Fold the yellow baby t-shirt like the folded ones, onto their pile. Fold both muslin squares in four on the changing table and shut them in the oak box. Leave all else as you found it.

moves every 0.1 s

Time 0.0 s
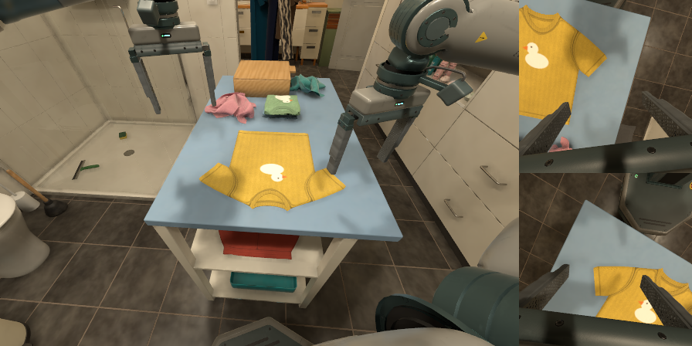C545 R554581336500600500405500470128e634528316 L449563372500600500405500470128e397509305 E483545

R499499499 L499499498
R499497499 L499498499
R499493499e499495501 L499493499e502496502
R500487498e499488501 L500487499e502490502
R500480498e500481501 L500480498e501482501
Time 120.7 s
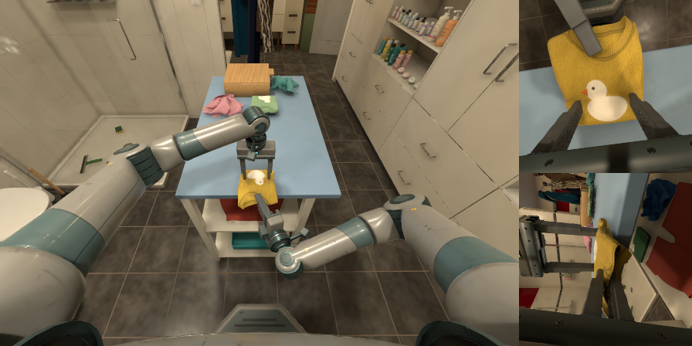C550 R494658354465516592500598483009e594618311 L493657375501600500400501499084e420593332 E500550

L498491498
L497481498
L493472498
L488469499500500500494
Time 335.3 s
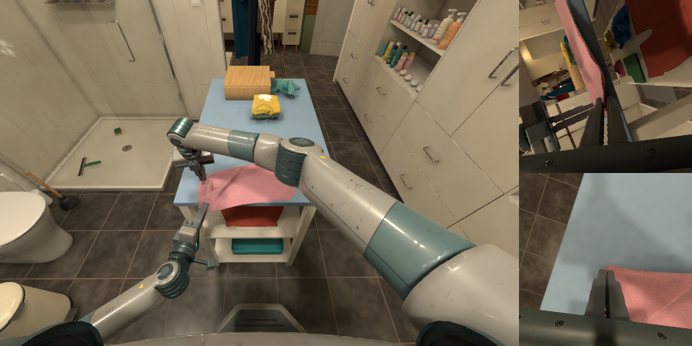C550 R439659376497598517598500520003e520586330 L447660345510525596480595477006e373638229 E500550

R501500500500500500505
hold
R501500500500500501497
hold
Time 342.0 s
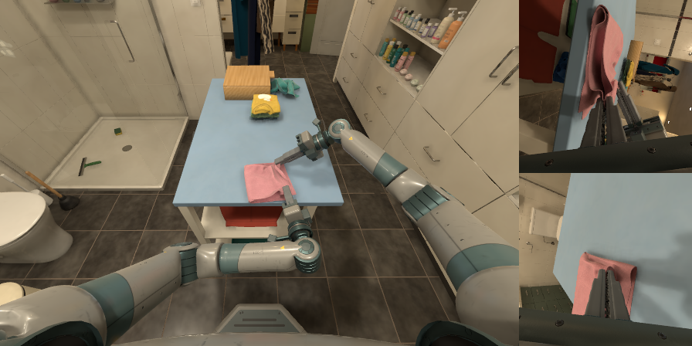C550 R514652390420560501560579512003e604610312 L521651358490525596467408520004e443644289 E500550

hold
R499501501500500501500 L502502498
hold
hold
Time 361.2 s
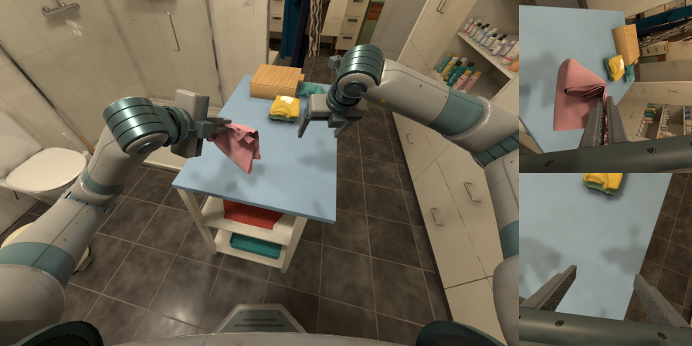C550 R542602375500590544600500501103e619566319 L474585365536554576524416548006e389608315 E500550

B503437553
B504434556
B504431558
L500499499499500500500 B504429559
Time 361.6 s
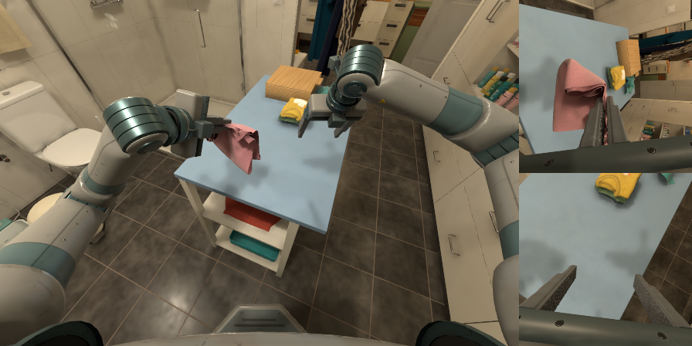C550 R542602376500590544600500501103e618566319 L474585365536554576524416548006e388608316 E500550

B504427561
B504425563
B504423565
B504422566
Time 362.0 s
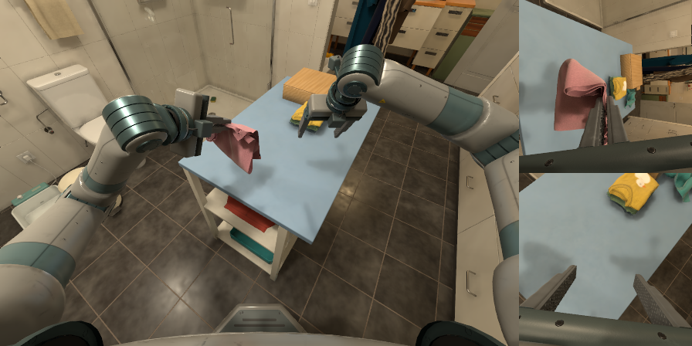C550 R542602376500590544600500501103e618566318 L474585365536555576524416549006e388607316 E500550

B505421566
B505420567
B505420568
B505420568
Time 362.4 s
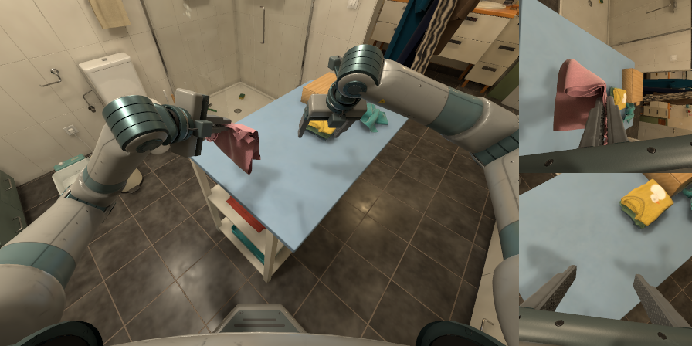C550 R542602376500590544600500501103e618566318 L474585365536555576524416549006e388607316 E500550

B505420567
B505420567
B505421566
B505422565
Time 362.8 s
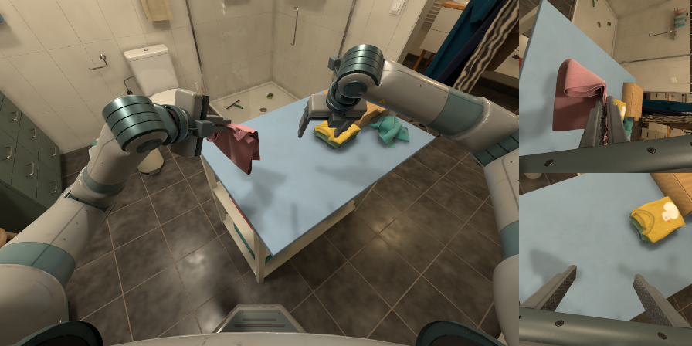C550 R542602376500590544600500501103e620566321 L474584365536555576524416549006e389607314 E500550

B504424564
B504426563
B504428561
B504429559
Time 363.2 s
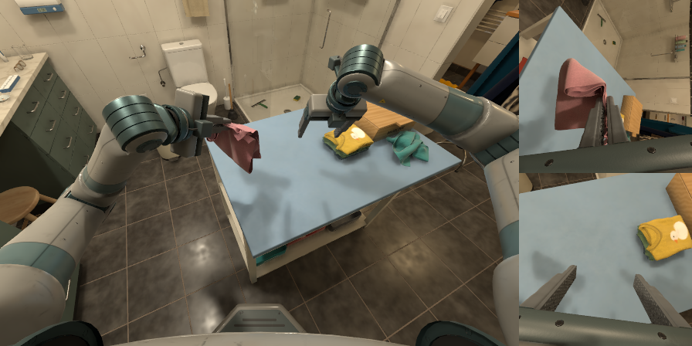C550 R542602376500590544600500501103e620566321 L474584365536555576524416549006e389607314 E500550

B504432557
B503435555
B503438553
B503440550
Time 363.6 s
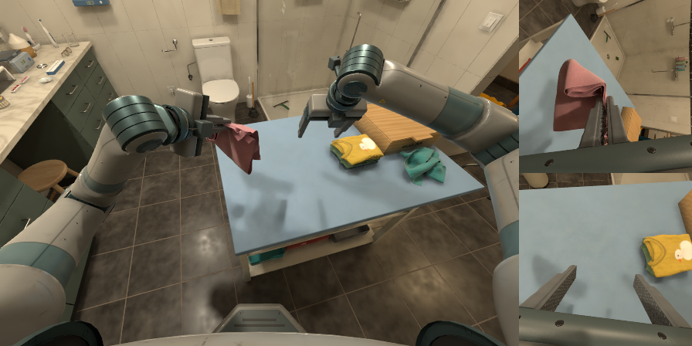C550 R542602376500590544600500501103e619566321 L474585365536555576524416549006e389607313 E500550

B503444547
B502448544
B501452541
B501456537
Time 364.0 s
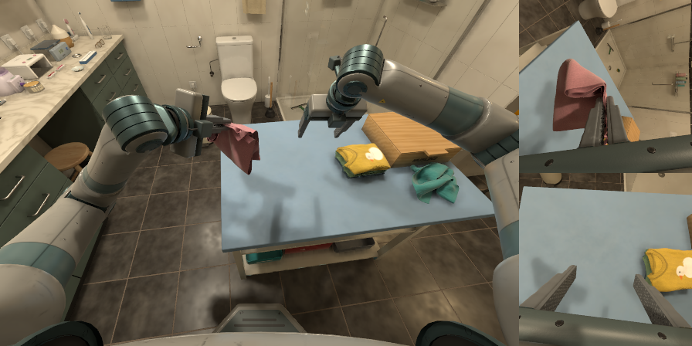C550 R542602375500590544600500501103e619566321 L474585365536555576524416549006e389607313 E500550

B501460534
B501464530
B501468526
B501473522
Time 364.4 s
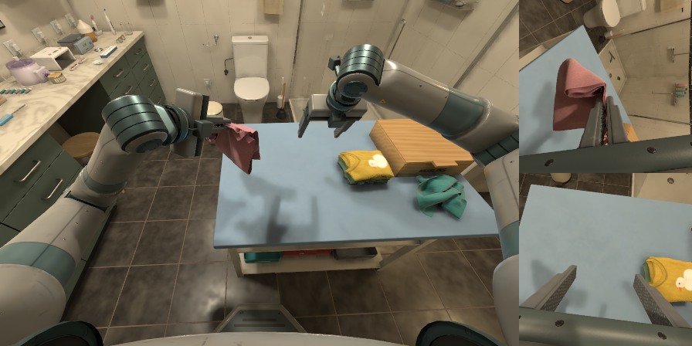C550 R542602375500590544600500501103e619566320 L474584365536555576524416549006e389607314 E500550

B501478519
B500483515
B500487511
B500492507
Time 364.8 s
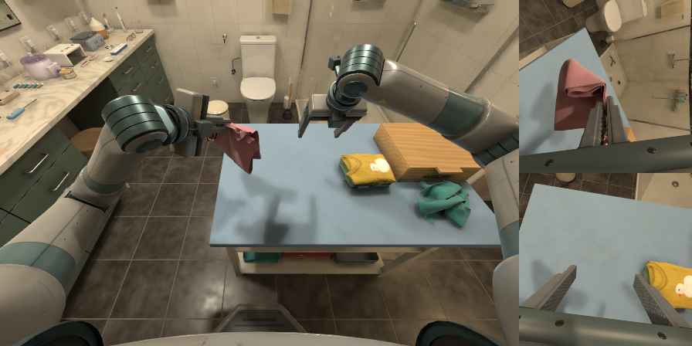C550 R542602375500590544600500501103e619566321 L474584365536555576524416549006e389607314 E500550

hold
hold
hold
hold
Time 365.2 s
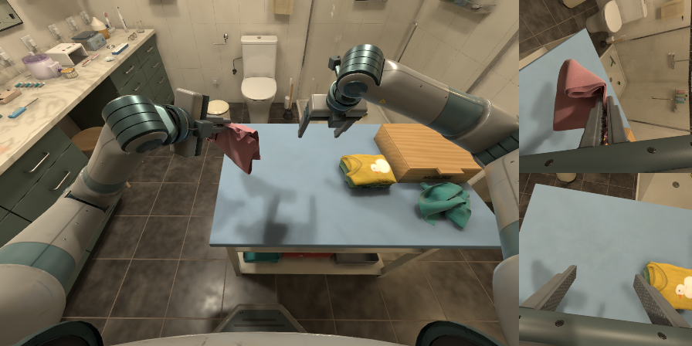C550 R542602375500590544600500501103e620566321 L474585365536555576524416549006e390607313 E500550

hold
hold
hold
hold
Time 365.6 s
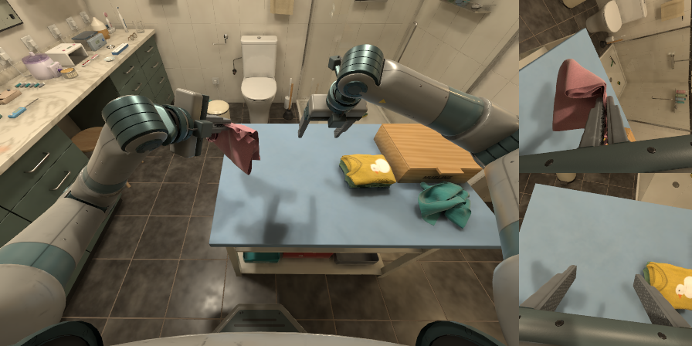C550 R542602375500590544600500501103e620566321 L474585365536555576524416549006e390607313 E500550

E496500
E478497
E447492
E411486
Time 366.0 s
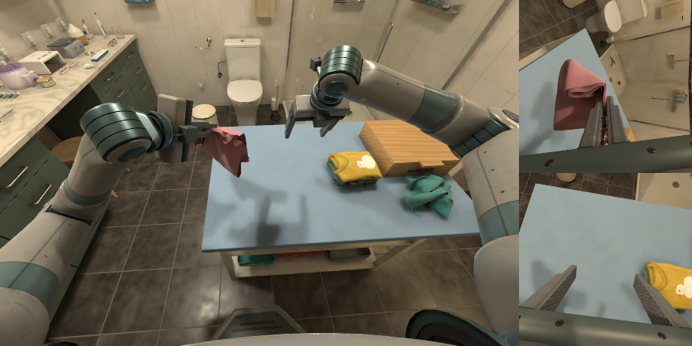C550 R532603378497590544600500508103e613566329 L464585363531555578520416551006e384607305 E496549

E382481
E366478
E367478
E384481
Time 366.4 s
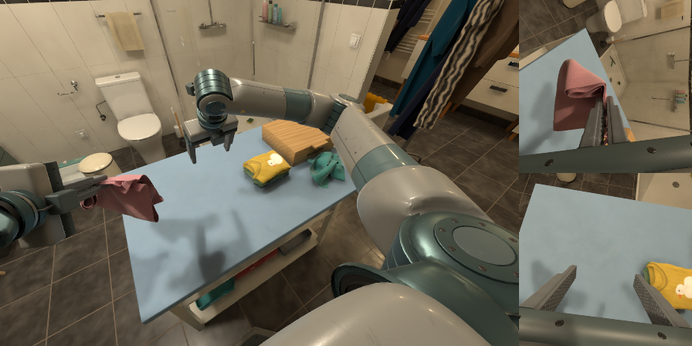C544 R447604373473590535580500560103e542568375 L398587323484555582490416554006e362609231 E463544

E415487
hold
hold
hold
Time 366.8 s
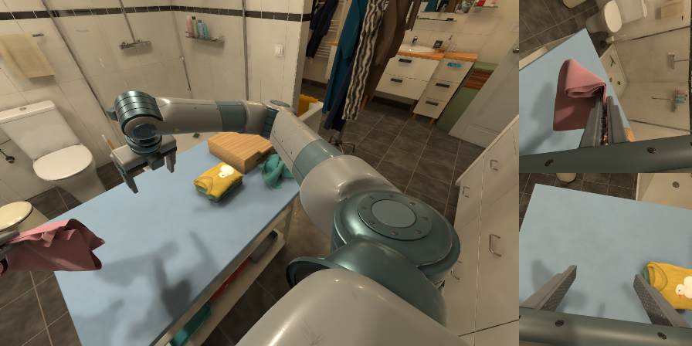C542 R416605357466590528564500577103e508569381 L380587298466555576478416550006e365610201 E450542

hold
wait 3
B500499500
B500495500
B500488500
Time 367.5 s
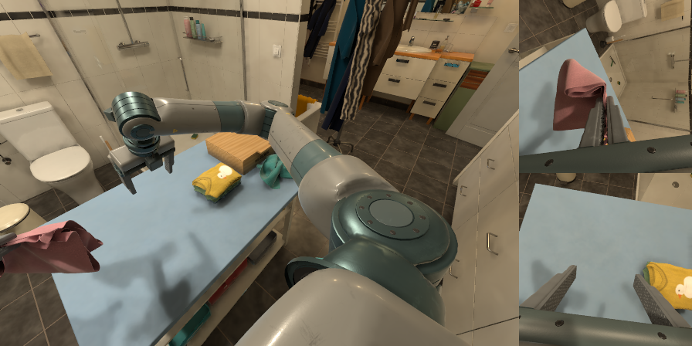C542 R416605357466590528564500577103e508569382 L380587298466555576478416550006e365610201 E450542

B499480500
B499473500
B499467500
B499461500
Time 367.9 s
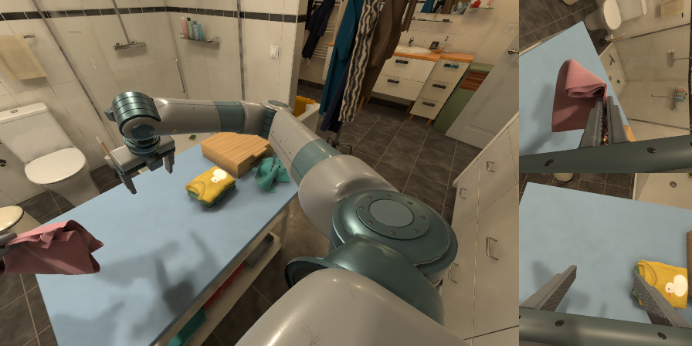C542 R416605357466590528564500577103e508569382 L380587298466554576478416550006e365610201 E450542

B499455501
B499449501
B498444500
B498439500
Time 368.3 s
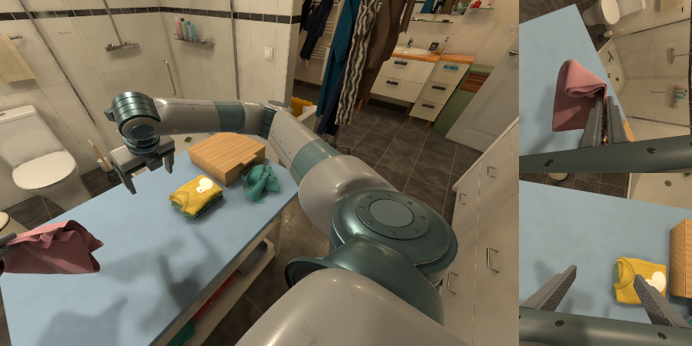C542 R416605357466590528564500577103e508569382 L380587298466555576478416550006e366610201 E450542

B498435500
B498431500
B498428500
B498426501
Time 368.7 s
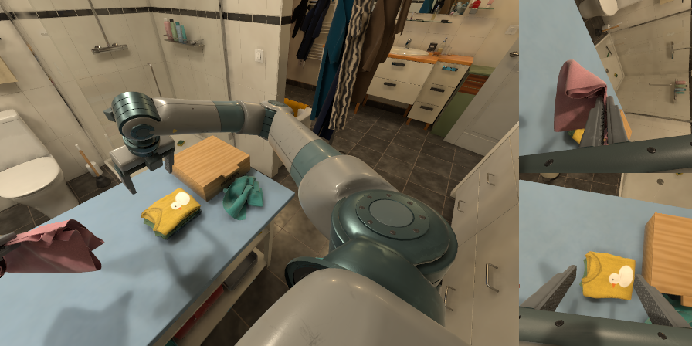C542 R416605357466590528564500577103e507569382 L380587298465555576478416550006e365610200 E450542

B498424501
B497423500
B498422500
B498423500
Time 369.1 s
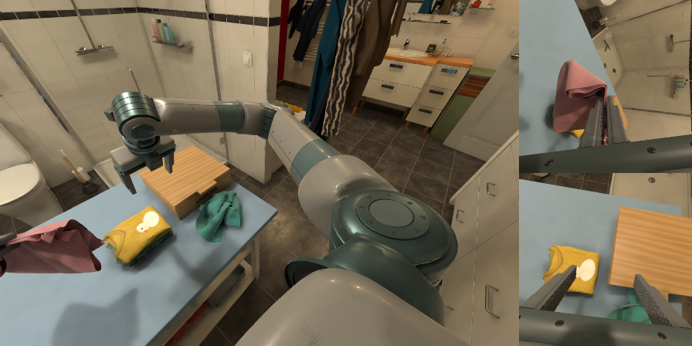C542 R416605357466590528564500577103e507569381 L380587298465555576478416550006e365610200 E450542

B498423500
B498425500
B498427501
B498430501
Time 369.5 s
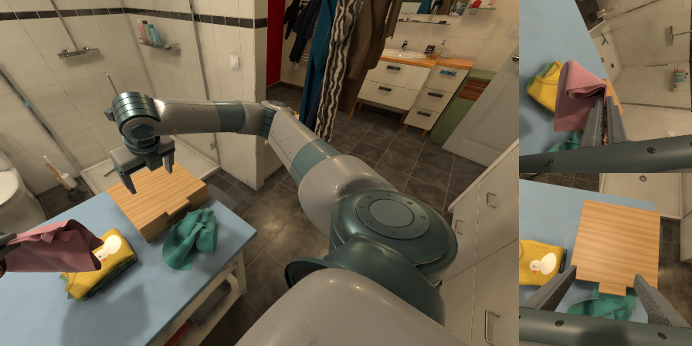C542 R416605357466590528564500577103e507569381 L380587298465555576478416550006e365610200 E450542

B498433500
B498437500
B498442500
B498447500
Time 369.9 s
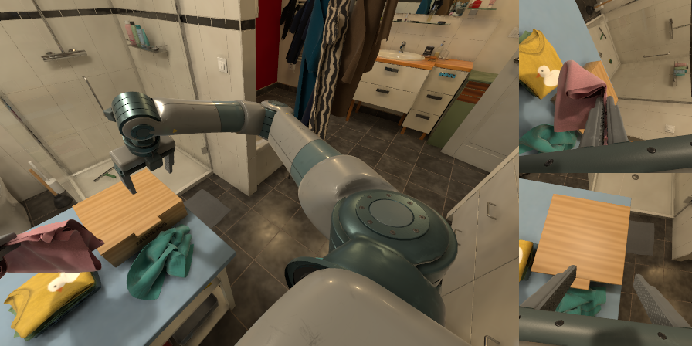C542 R416605357466590528564500577103e509569383 L380587298465555576478416550006e367610202 E450542

B499452500
B499458501
B499464501
B499471500
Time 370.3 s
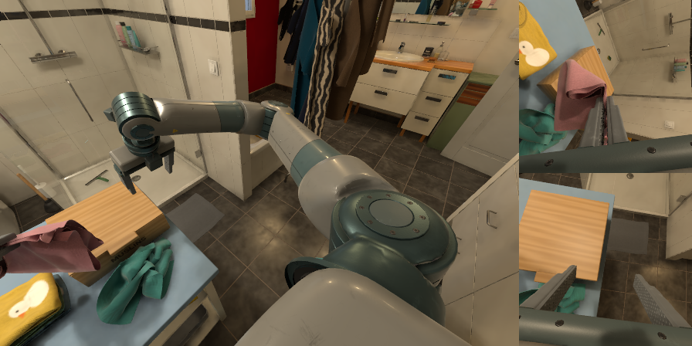C542 R415605357466590528564500577103e507569381 L380587297465555576478416550006e365610199 E450542

B499478500
B500485500
B500491500
hold
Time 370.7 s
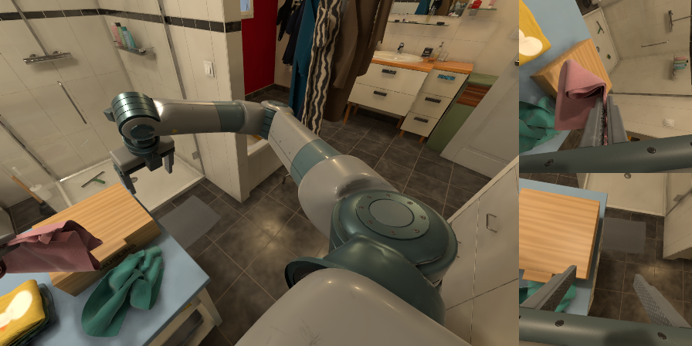C542 R415605357466590528564500577103e507569381 L380587297465555576478416550006e365610200 E450542

hold
hold
hold
hold
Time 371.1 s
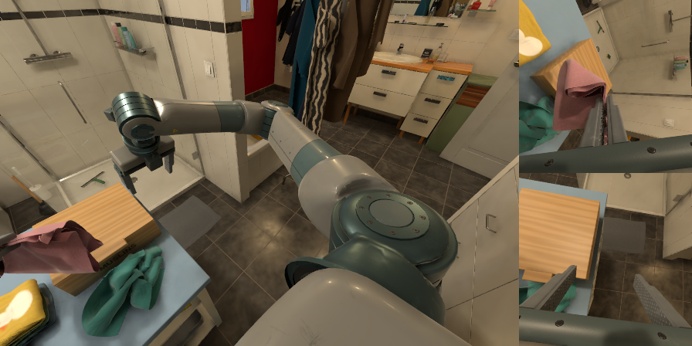C542 R416605357466590528564500577103e507569382 L380587298465555576478416550006e365610200 E450542

hold
hold
hold
E503500
E520503
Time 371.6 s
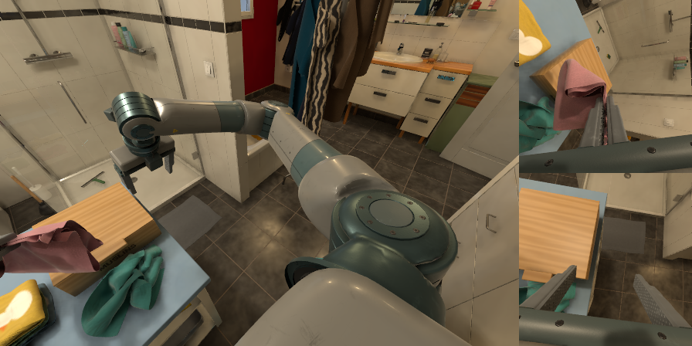C542 R416605357466590528564500577103e507569381 L380587298466555576478416550006e365610200 E450542

E550508
E585513
E616518
E633521
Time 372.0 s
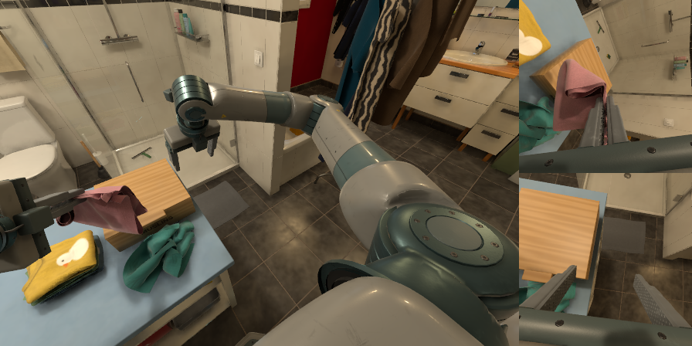C545 R453604375475590536582500557103e548568373 L403586327488555583492416554006e362609238 E466544

E635522
E619519
E588514
hold
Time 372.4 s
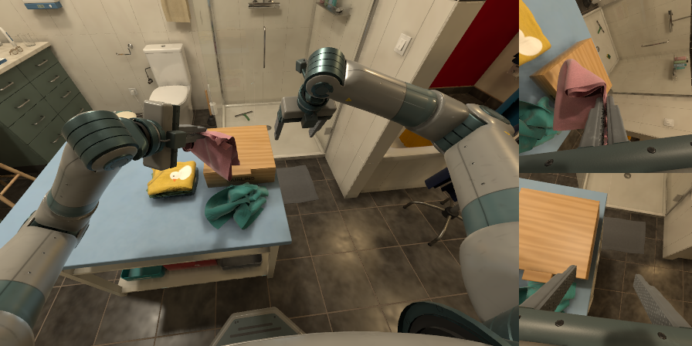C549 R524603380494590544599500513103e607566335 L457585360526555580517416552006e380608299 E493549

hold
hold
hold
hold
hold
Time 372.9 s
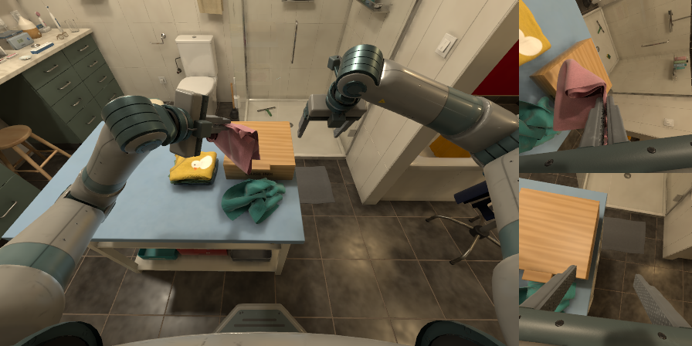C550 R542602375500590544600500501103e620566321 L473585365536555576524416549006e389607313 E500550

hold
R491504497501500500500 L491499500499499500500
R481510495502500500500 L483499502499498500500
R473515493502500500500 L476498503498497500500
R470516492503500500500 L474498503498497501500
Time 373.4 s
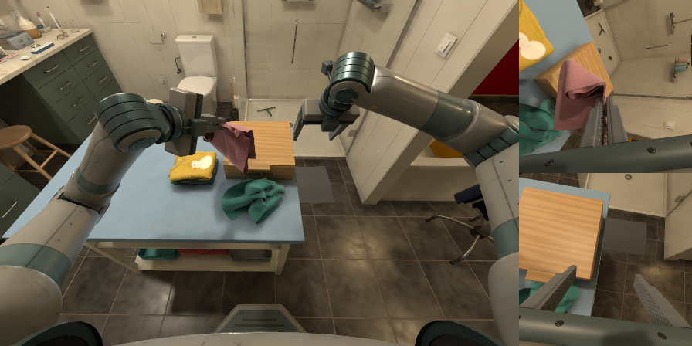C550 R538604375499589545600500501103e616568323 L470584365535555576523417550006e386606311 E500550

R472516492 L474498503498497501500
R472516493503500500500 L475499503498497501500
R473515493503500500500 L475498503498497501500
R472516492503500500500 L475499503498497501500
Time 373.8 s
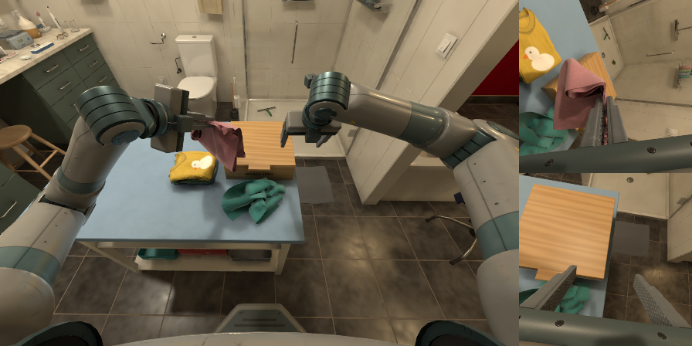C550 R528611372500588548600500501103e609573327 L461584367532558575522418553006e380604308 E500550

R472515492503500500500e478504511 L475498504498497500500
R472515493503501500500e479497512 L475499504498497500500
R473515493503501500500e479498511 L475498503499497500500
R472516493e476505510 L475498503499496501500e486497489
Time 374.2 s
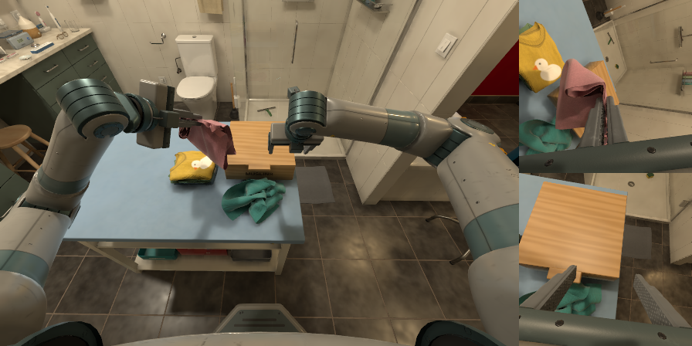C550 R518616370500586551600500500103e601573331 L452584368529560575521420556006e373602304 E500550

R473516493502500500500e475510508 L475498503499496501500e487497490
R472516493502500500500e475505509 L475498504498496501500e487496491
R473516493503500500500e475498510 L475499503498497501500e486496489
R473515493503500501500e475498509 L475498503498497501500
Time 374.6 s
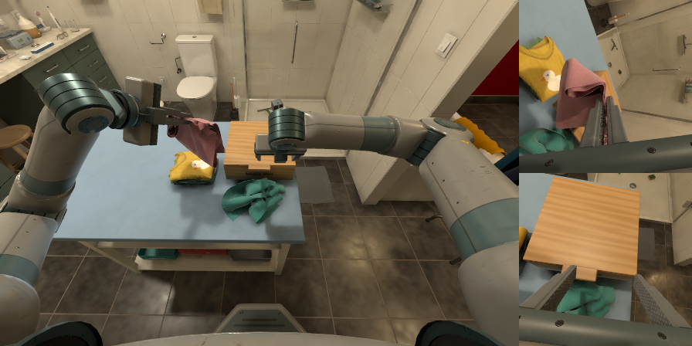C550 R509622368501585553600500500103e593575334 L443584370525561575519421558006e369601301 E500550

R473515492503500501500e474502508 L476498503498497501500
R473515492503500500500e473503508 L476498503498497501500
R473515493503500500500e471499508 L476498503498497501500
R475514494e472499507 L477498503498497500500
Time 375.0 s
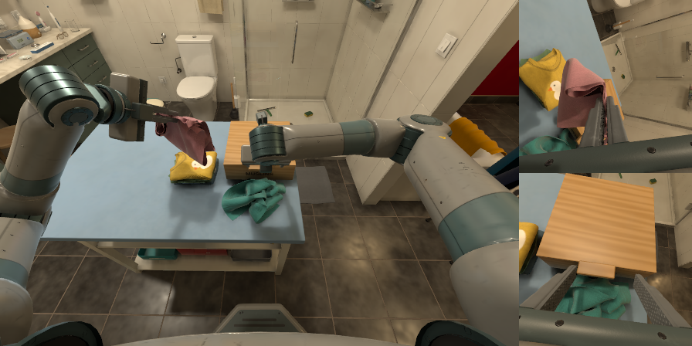C550 R500628366501583556600500499103e583575337 L435584371522563574518423561006e364599297 E500550

R482510495502500500500e481499505 L484498502499498500500
R491505496e490502502
hold
hold
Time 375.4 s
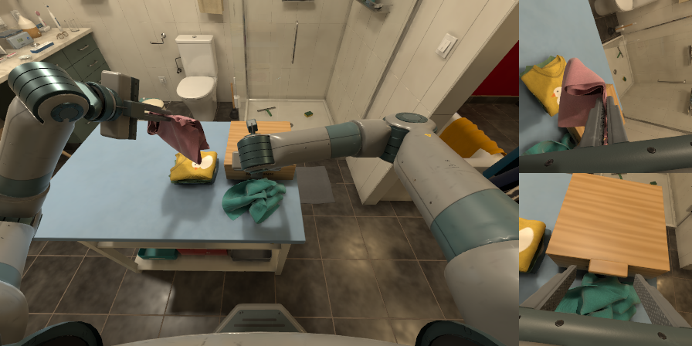C550 R495630365501582558600499499103e579575338 L431584372521564574517423562006e362598295 E500550

hold
hold
hold
R501499499
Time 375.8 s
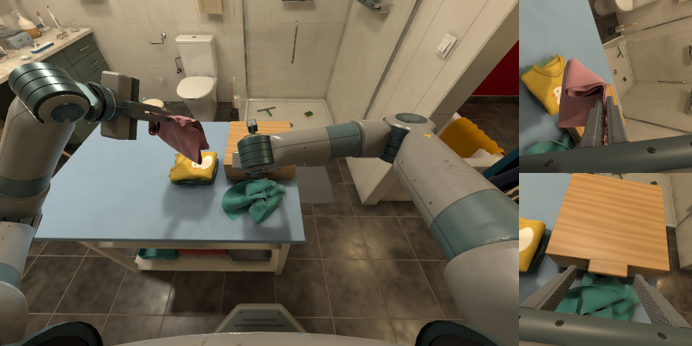C550 R495630365501582558600500499103e578575338 L431584372521564574517423562006e362598295 E500550

R502499499 L502498498
hold
hold
hold
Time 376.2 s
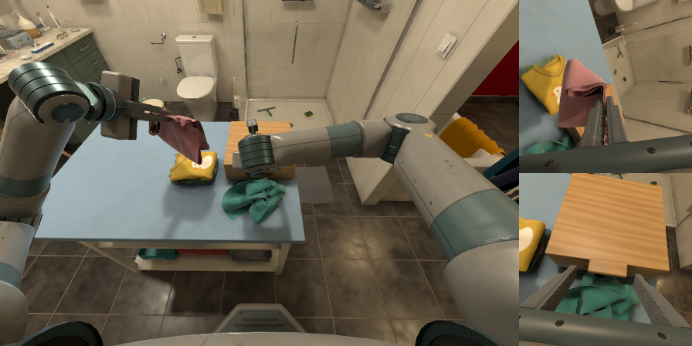C550 R495630365501582558600500499103e579575338 L431584372521564574517423562006e362598295 E500550

hold
hold
R502507505500500500497
R503515511500500500496
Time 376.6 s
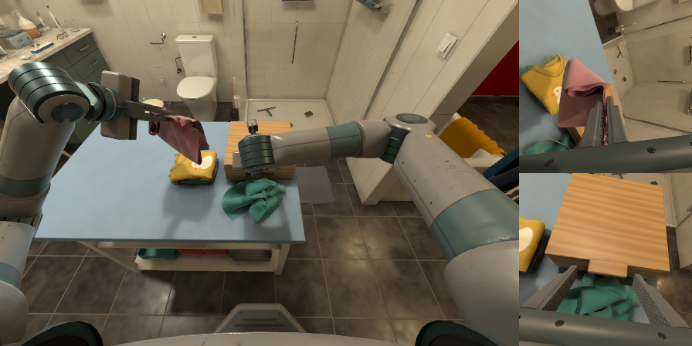C550 R495632366501582558600500499099e579575338 L431584372521564574517423562006e362598295 E500550

R505522516500500500496
R505522516
R504515511
R502508505500500501500
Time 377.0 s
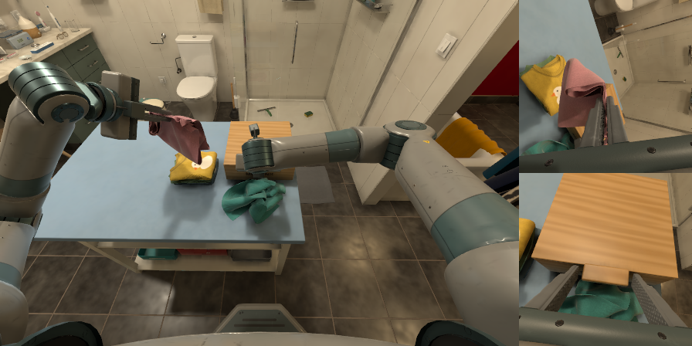C550 R496639371501582557600499499096e580579336 L431584372521564574517423562006e362598295 E500550

hold
R501499499500500501496
hold
R501499499500500500496
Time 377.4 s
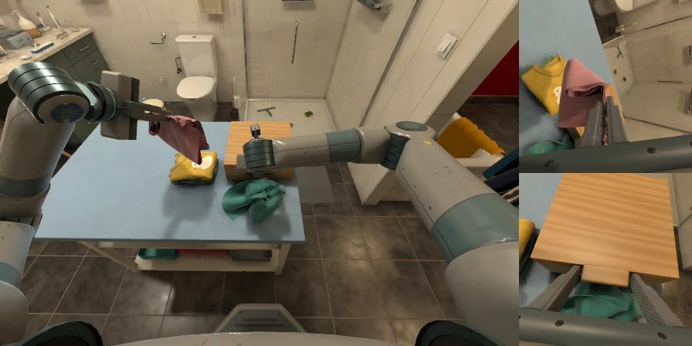C550 R497639371500582557600500499092e581579336 L431583372521564574517423562006e362598295 E500550

hold
R500499499500500500496
hold
R501498499500500500496
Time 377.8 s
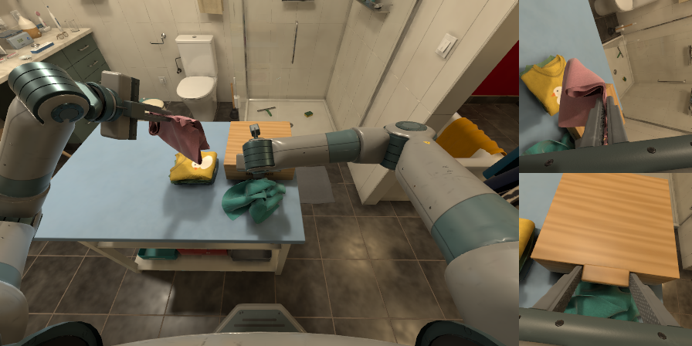C550 R496639371500582557600500499080e581579336 L431584372521564574517423562006e362598295 E500550

R501499499
R501499499501500500496
hold
hold
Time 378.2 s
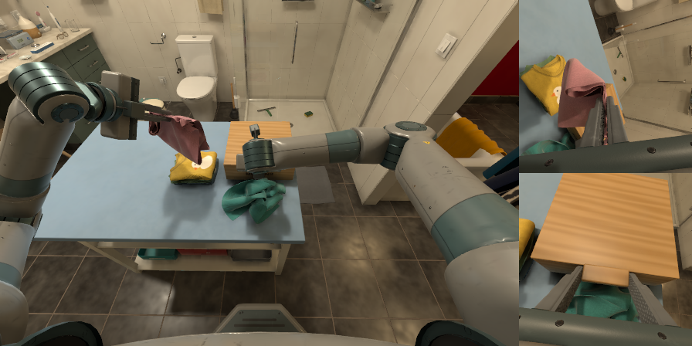C550 R496639371500582558600500499080e581579336 L431584372521564574517423562006e362598295 E500550

R501499499500500500500
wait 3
R501494499
R501488500
R501480500
R501474501
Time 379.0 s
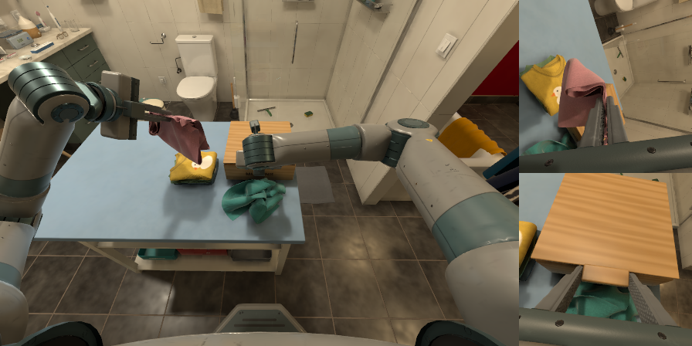C550 R496635371500582557600500499080e581578337 L431584372521564574517423562006e362598295 E500550

R501473502e499483504
R501474503e499482504
R501475503
R501477503
